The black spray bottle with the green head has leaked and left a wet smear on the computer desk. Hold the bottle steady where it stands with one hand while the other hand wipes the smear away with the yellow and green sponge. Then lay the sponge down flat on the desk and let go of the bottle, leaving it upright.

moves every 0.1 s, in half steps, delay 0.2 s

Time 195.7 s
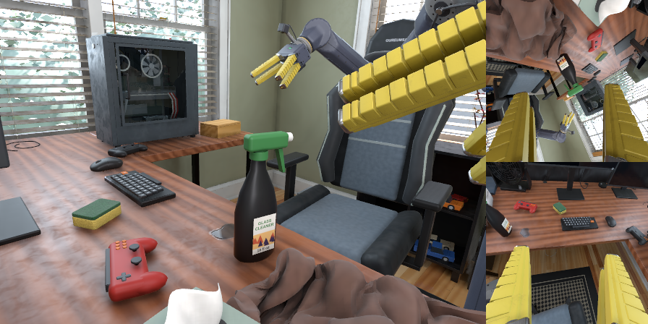C516 R518506492431562463451497587110e633508536 L537511315466565568407466486110e626479223

hold
R490504491 L496498513493504502500
R474512476500498497500 L492496536483512504500
R456518462501496496500 L485494554475518504500
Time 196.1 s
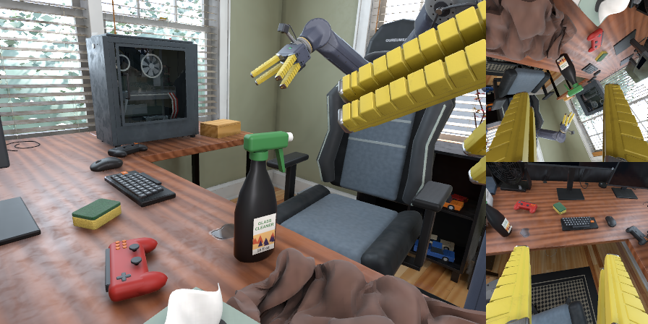C516 R518506492431562463451497587110e633508536 L537511315466565568407466486110e626479223

R446524453503496494500 L483492560472520504500
R438526446503496494500 L484490562471520505500
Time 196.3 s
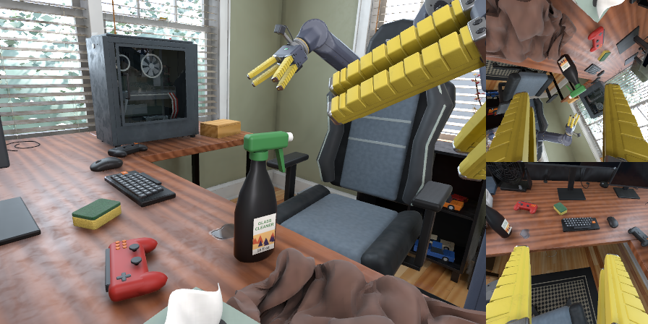C516 R514507489432563462450498587110e629508537 L536511320469569565407463494110e621479225

R431530439501498493500 L484492562471520505492
R428530436502502491500 L483492563469520504500
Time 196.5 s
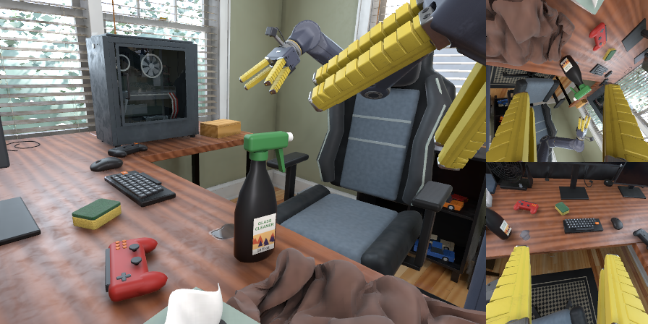C516 R508510483434565462449498586110e622506538 L534510327472576559408462505110e612476228

R426532432502504491500 L481490562469520504493
R431528439501506493500e401464496 L484490556473518505500
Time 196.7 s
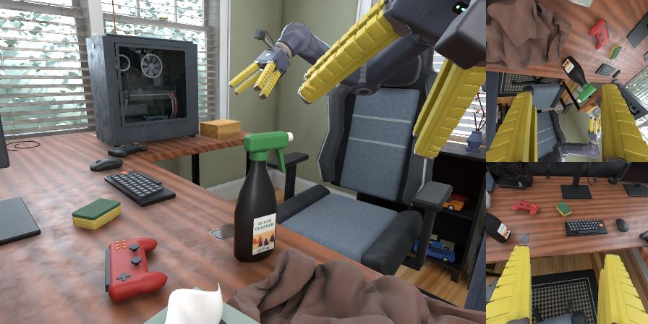C516 R500514477436567462448499586110e612503539 L533509334475581553409461517102e601473233

R441524449500506494500e416466494 L488492549476516505500
R450520454501506496500e426464492 L490494543479514505495
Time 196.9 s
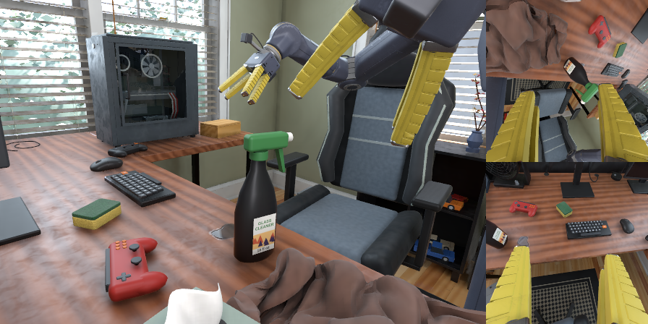C516 R493517470438570464450500587110e600499539 L530508340477586545412462528097e591468239

R452522458501508496500e431484480 L489494541480512504500
R452520458498508496500e436526463 L487494540480512504500
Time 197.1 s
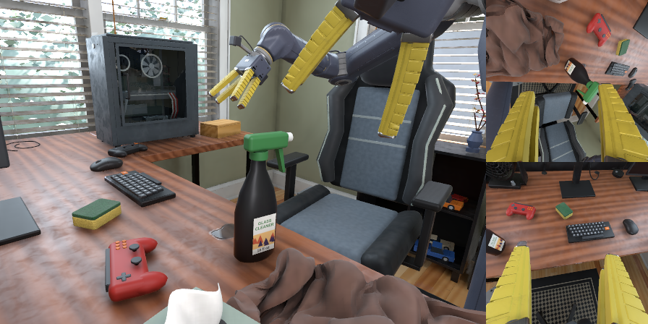C516 R487519465439571466452501588110e590495538 L529507345478590539414463536095e583464245

R452520458498508496500e440550450 L487494540480514504500
R447524451500512494500e432554438 L488494546479516502494
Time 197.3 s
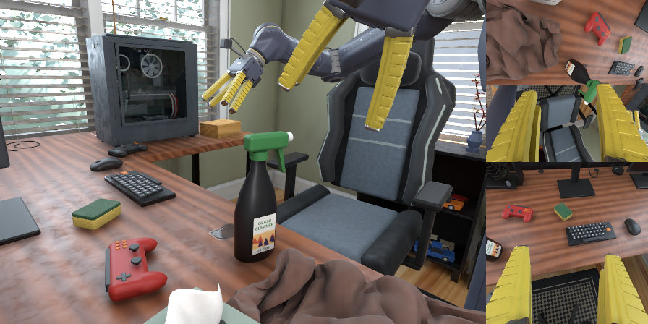C516 R481522460439573469455501589110e583492537 L528506350478592533416465542092e577460250

R437526442501516493500e420552424 L487494553475518504500
R428530436501520493500 L483494560471520505495
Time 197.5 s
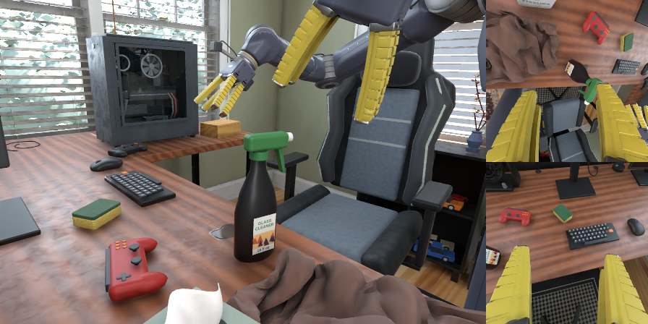C516 R476524456439574470458502591110e576498531 L527506354479594527419467550090e571457256

R427530435501524493500 L480494563471520505500
R429530435501524493500e413498426 L483496560473518505494e452460597
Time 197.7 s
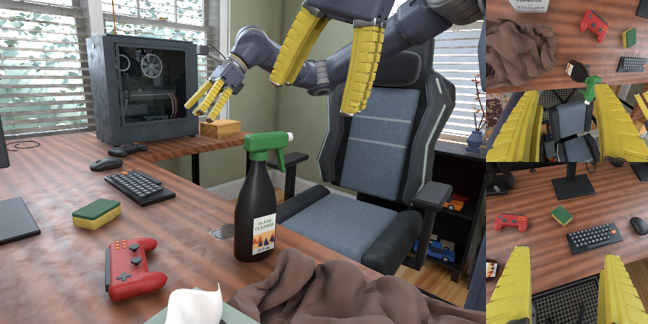C516 R469527449440576474464503593110e568503523 L525505360479596519424472558085e565452264

R435528440503524494500e413450450 L484498553475518507500e461470589
R440526450503526494500e416432458 L485500552476516505497e468472588
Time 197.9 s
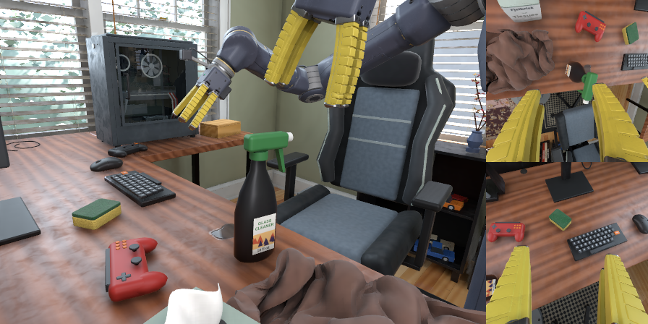C516 R461531442440578480473504596110e558508513 L523505367478597510429477567080e559446275

R439532452501528493500e417432448 L482502552475516504500e471472593
R437536450501530493500e419442431 L480508555473518505500e473478597
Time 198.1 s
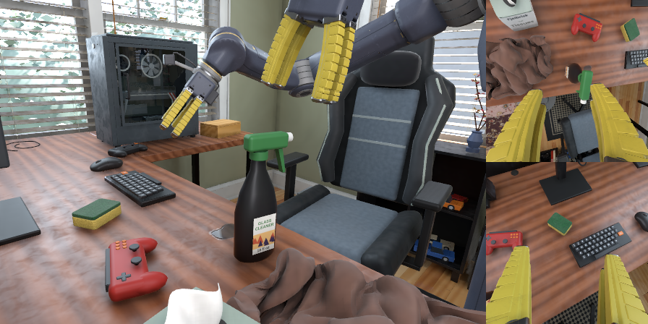C516 R454534436440579486481503598110e549503507 L521505372477597502434483573075e554443285

R434538450501532493500e424456414 L480516555473520505500e477488599
R436542452501534493500e431468401 L478526553475518507500e483500596
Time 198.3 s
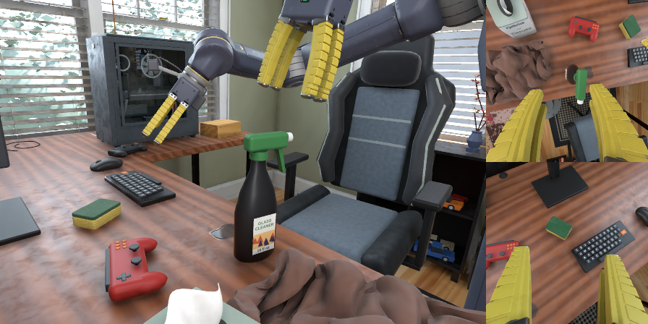C516 R447537430442581493492503600110e540496502 L519505378475597494439489578074e551440295

R437548456501536493500e442482395 L478536539482512505500e487518570
R443550461503536494500e453494389 L483544522
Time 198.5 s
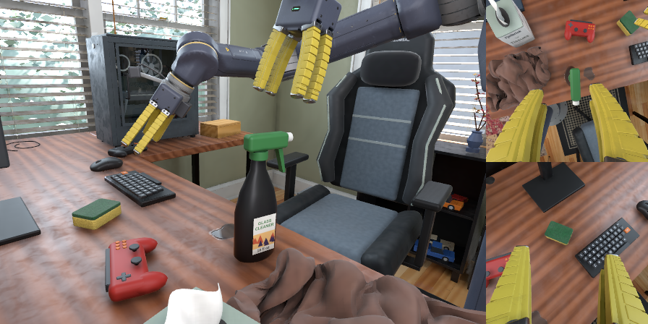C516 R440541425443582501505502600110e531491493 L517507384473595486445497583074e549438306

R449556467501528496500e465500397 L490532507
R452560475501520496500e474500408 L497514503
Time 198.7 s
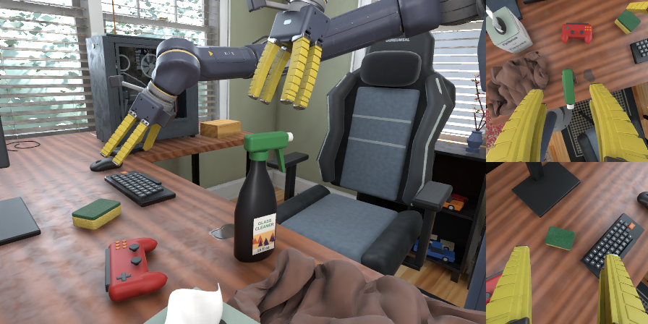C516 R433546421446584509518501598110e525489481 L515511388471594481448501585074e547440315

R461558489501512499500e483502427
R473554494e491506451
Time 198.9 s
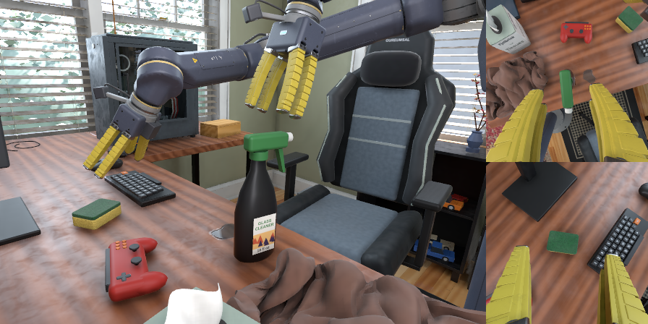C516 R427552417449585514527500596110e521489469 L514514389471594481448501585074e547443316

R486538501e498506476
hold
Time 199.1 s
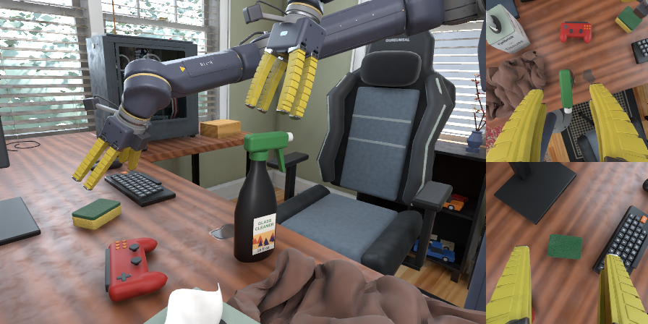C516 R423558416450585517531499595110e518488461 L514515389471594482448500585074e547443316

hold
R501502499
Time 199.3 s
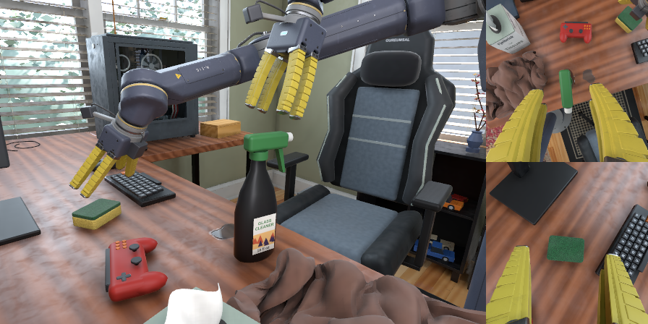C516 R422561416450585517531499595110e518489457 L514515389471594482448500585074e547443316

R500504500
R496516502500500503500 L497512497
